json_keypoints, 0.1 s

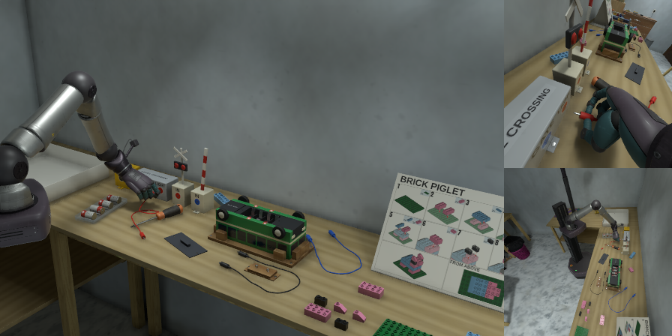R 527 362 30, 32 23 -92, 52 -86 -3, 2, tips 17 34 107, 21 56 109, 6 46 62, -11 43 55, -23 42 50. Base. Camera 80 -1593 943, 37 85 -37, 92 -40 0
{"arm": {"points": [488.7, 334.3, 139.9, 521.6, 371.0, 29.9, 532.7, 352.5, 29.2], "thumb": [16.7, 34.5, 106.7], "index": [21.2, 56.4, 108.6], "middle": [6.3, 45.8, 61.6], "ring": [-10.6, 43.4, 54.7], "little": [-22.5, 42.1, 49.6]}, "base": [0.0, 0.0, 0.000]}

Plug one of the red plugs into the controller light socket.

{"arm": {"points": [485.1, 332.1, 139.7, 518.9, 370.0, 30.5, 529.5, 353.0, 29.7], "thumb": [18.8, 45.9, 101.2], "index": [20.7, 44.5, 101.3], "middle": [6.3, 45.0, 61.6], "ring": [-10.9, 43.6, 55.1], "little": [-21.8, 42.1, 49.9]}, "base": [0.1, 0.1, 0.000]}
